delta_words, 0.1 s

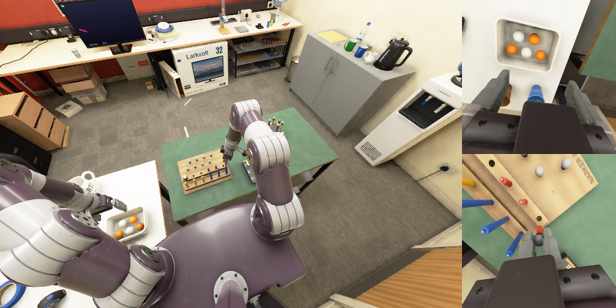R -31 819 508, -21 98 4, 15 -1 99, 17. L -513 709 168, 0 100 0, 92 0 38, 94. Base. Camera 1699, 0 83 55, 100 0 0

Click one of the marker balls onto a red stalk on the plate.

R right 48 up 4 near 10 tipaway 0 close 17 L right 0 tipaway 0 B500500500
